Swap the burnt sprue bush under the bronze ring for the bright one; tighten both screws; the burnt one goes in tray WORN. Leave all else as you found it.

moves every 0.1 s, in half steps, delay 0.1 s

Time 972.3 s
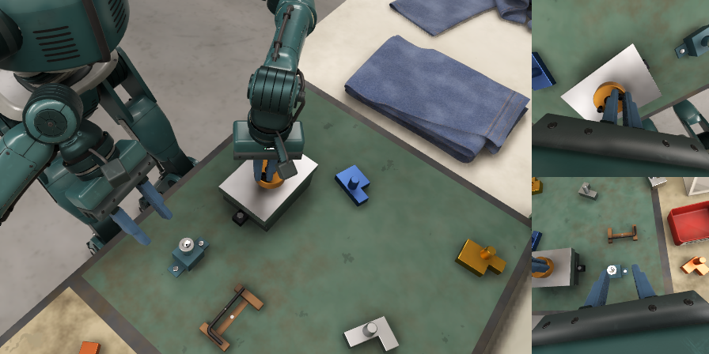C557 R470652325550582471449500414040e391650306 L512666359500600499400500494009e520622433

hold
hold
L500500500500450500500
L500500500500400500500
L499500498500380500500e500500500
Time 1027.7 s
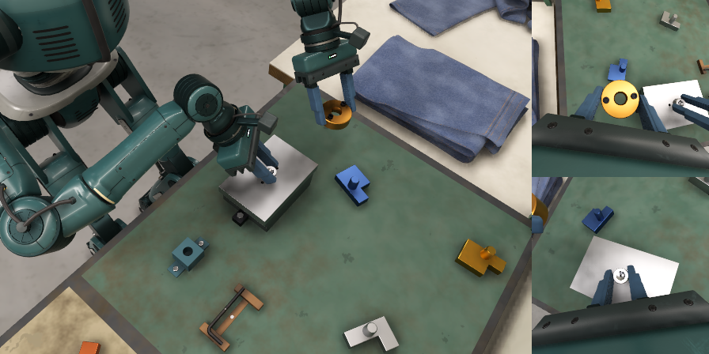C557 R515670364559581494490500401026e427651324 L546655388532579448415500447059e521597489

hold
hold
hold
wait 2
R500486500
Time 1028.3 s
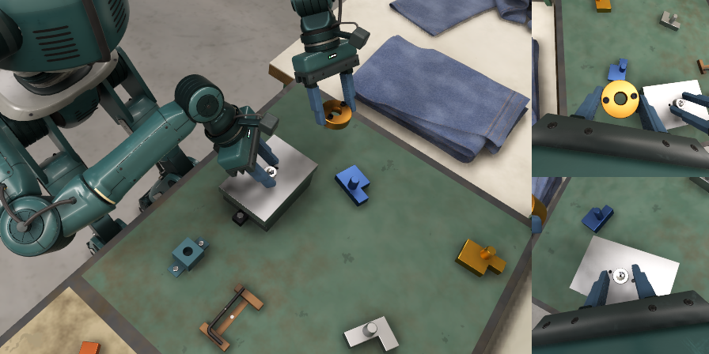C557 R515670364558581494490500401040e427651324 L546655388532579448415500447059e521597489

R499470498500500500496
R496456493503506498500
R494454485509514500500
R487470464519534501500
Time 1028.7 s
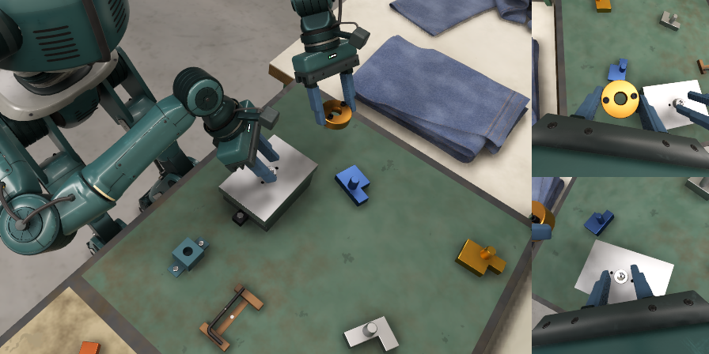C557 R514664363559581494487502401036e428648323 L546655388532579448415500447059e521597489

R479494443529554502500 L497498499
R473510428534568499500 L489500492
R472512422536574498500 L478502480
R471514420537576497500 L460504465
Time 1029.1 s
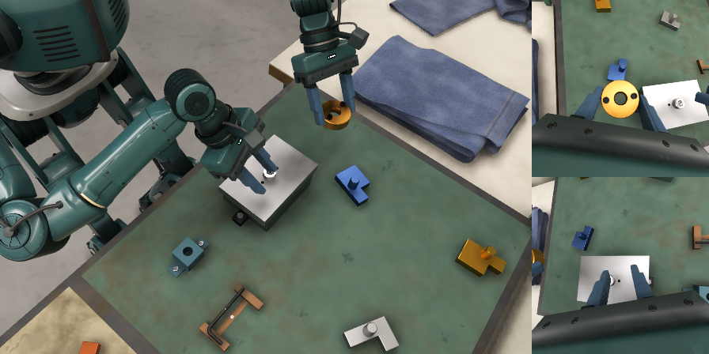C557 R510662351555583488448522417036e423652321 L544655387532579448415500447059e521596487

R471516420537578496500e466518485 L443506452
R470516418535580492500e463508479 L434510443
R470514418534580490500e464500477 L433510441
R471514420532580491500e465498478 L430510441
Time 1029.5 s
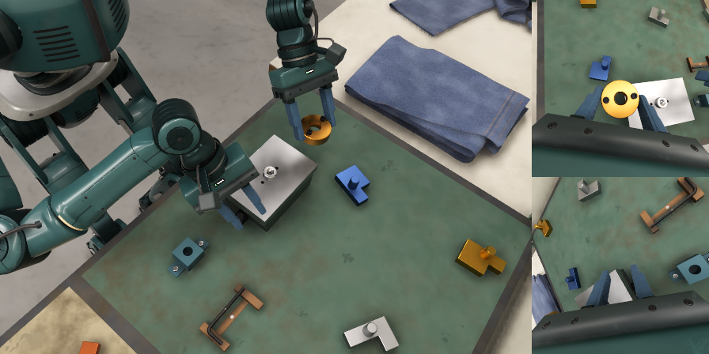C557 R503666331548585480413543475036e415654317 L530658374532579448415500447059e523593474

R471514420531580490500e468502484 L431510442
R472514422529578486500e468500484 L440510451
R472516426526574485500e470504487 L452512460
R478522441521560488500 L470516475
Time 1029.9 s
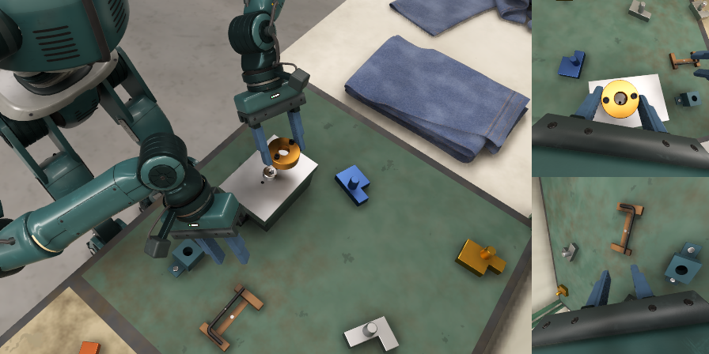C557 R496669314542586472421550535036e408655313 L517660363532579448415500447059e522591459

R485530460514542492500 L487520489
R493532479507522496500 L496514497
R498532492 L500508500
R499522498
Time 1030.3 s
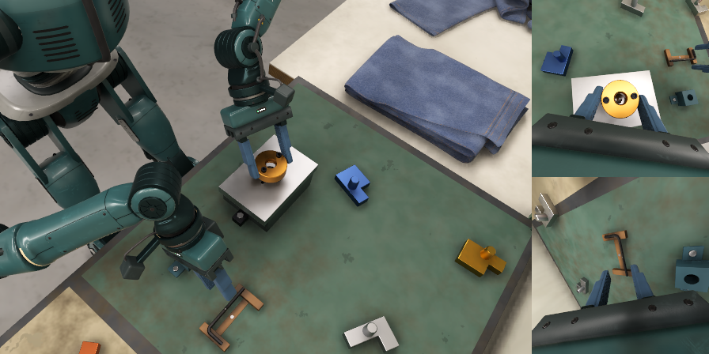C557 R494676308539587470432550554036e405658314 L516664362532579448415500447059e522593456

R499512503
R501504502
hold
hold
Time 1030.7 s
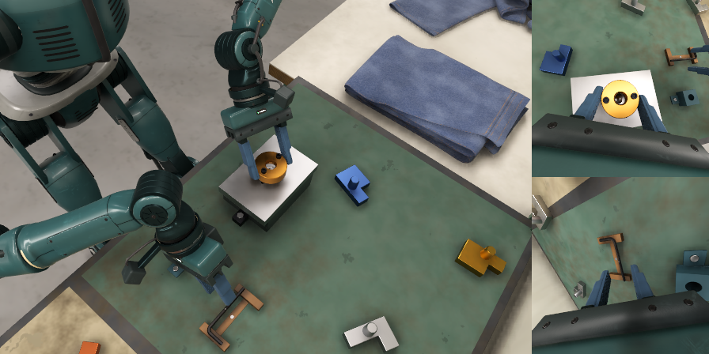C557 R494678309539587470432550554036e405659314 L516664362532579448415500447059e522593456

hold
L499500503
L499502503
L501506502500498500500
L501510502
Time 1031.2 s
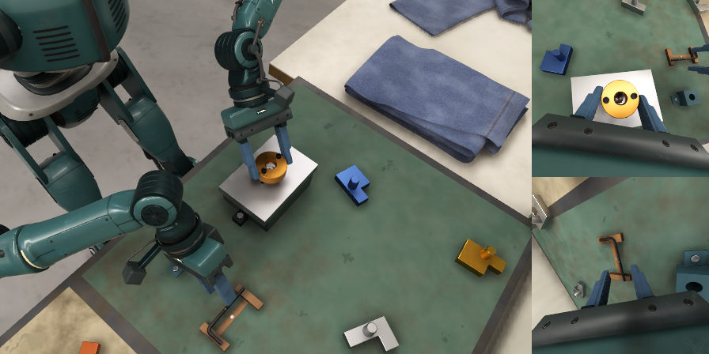C557 R494678309539587470432550553036e405659314 L516665362532579448415500447059e522594456

L500512500
L498514501
L498512501
L498512501
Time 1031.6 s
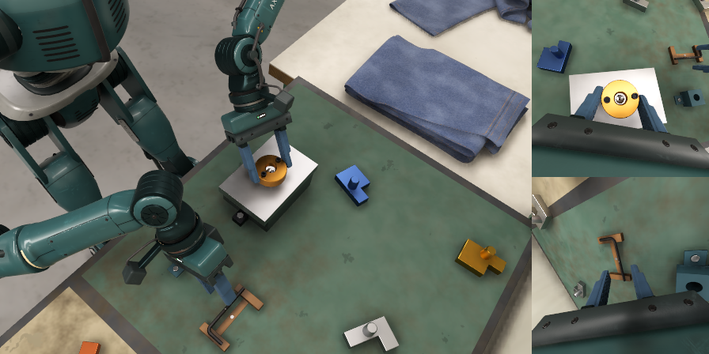C557 R495678309539587470432550553036e405659314 L516668362533579449416500446059e523595455

hold
L500502500
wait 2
L500502500500500500516
hold
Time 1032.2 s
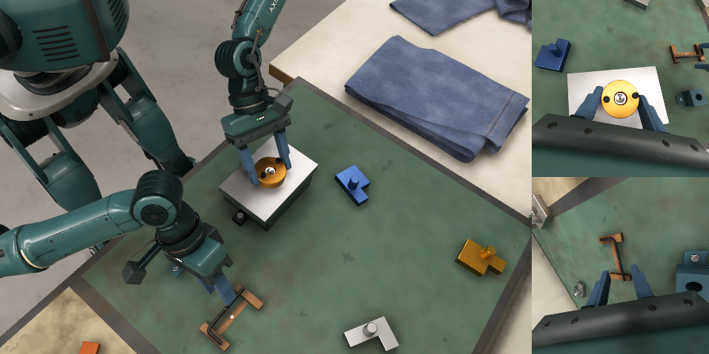C557 R494677309540587470432550553036e405659314 L516669362533579448416500446059e523596454

hold
hold
hold
hold
L501496502
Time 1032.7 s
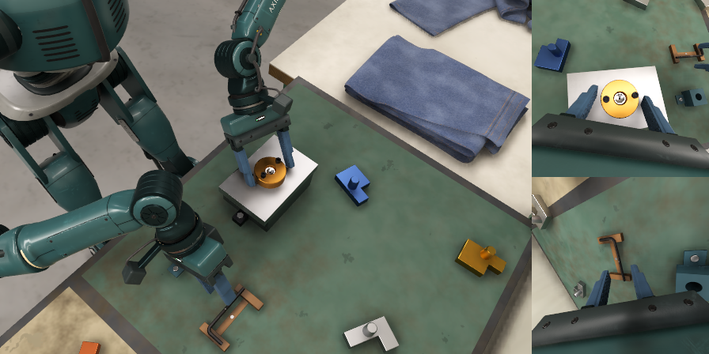C557 R494677309540587470432550553036e405659314 L516669362533579449416500446075e523596454

L501486502
L500468500498498501460e493478508
L499452498497494504460e490470510
L499452498493482513460
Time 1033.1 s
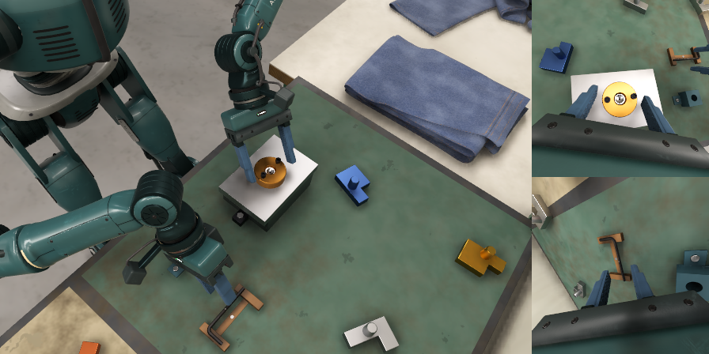C557 R494677309539587470432550553036e405659314 L516663362533579448417498445067e521592456

L499466498490460526467
L499482498484440541500
L498494497482426549500e503510494
L499502498480416555500
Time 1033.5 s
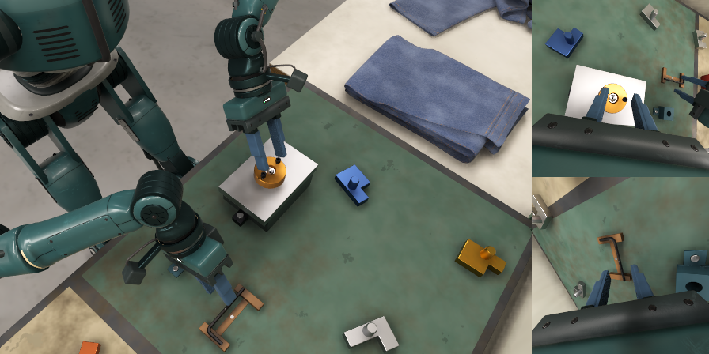C557 R494677309539587470432550553036e405659314 L516658362530583453449472419034e522593456

L496502497480412555500
L496502497483412551500e502508487
L496502497483410548500
L498502497484408546500
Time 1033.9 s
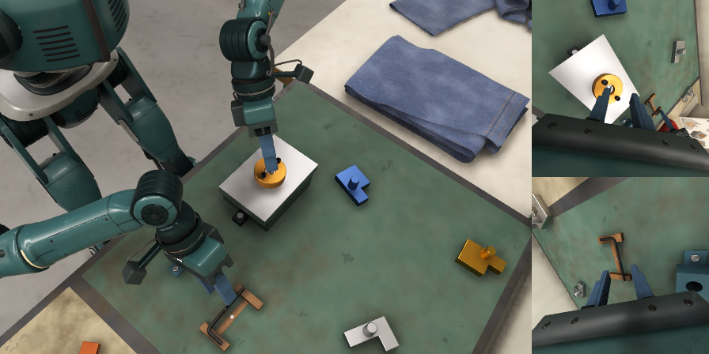C557 R494677309540587470432550553036e405659314 L515658361525588460532454417034e522595454

L499504498484408546500e498506485
L496502497486406545500
L496500497488406544500
L496502497488404541500e496498484
